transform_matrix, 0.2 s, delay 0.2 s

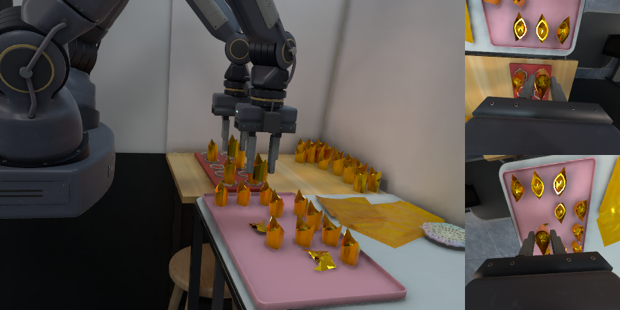R 459 -133 116, 0 0 -100, 100 -3 0, 32. L 453 54 116, 0 0 -100, -100 3 0, 31. Base. Camera 201 -861 322, 26 94 -24, 97 -25 8
right matrix: 0.034 0.999 -0.003 0.459 0.999 -0.034 0.000 -0.133 -0.001 -0.003 -1.000 0.116; gripper: 0.032
left matrix: -0.034 -0.999 0.003 0.453 -0.999 0.034 0.004 0.054 -0.004 -0.003 -1.000 0.116; gripper: 0.031
base: 0.000 0.000 0.000

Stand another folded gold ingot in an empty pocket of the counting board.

right matrix: 0.025 1.000 -0.004 0.459 1.000 -0.025 0.000 -0.028 0.000 -0.004 -1.000 0.116; gripper: 0.031
left matrix: -0.025 -1.000 0.002 0.479 -1.000 0.025 0.006 0.147 -0.006 -0.002 -1.000 0.117
